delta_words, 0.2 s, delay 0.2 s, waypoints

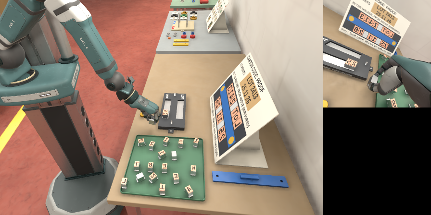R -70 600 653, 7 98 16, 91 0 -41, 11, tips 15 28 124, 15 63 126, 7 44 71. Base. Camera 671, -3 63 77, 100 5 0

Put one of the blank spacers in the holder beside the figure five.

R right 50 up 10 away 90 tipnear 1 ccw 11 tipleft 1 close 11t501504500i500499500m500500500 B499500500
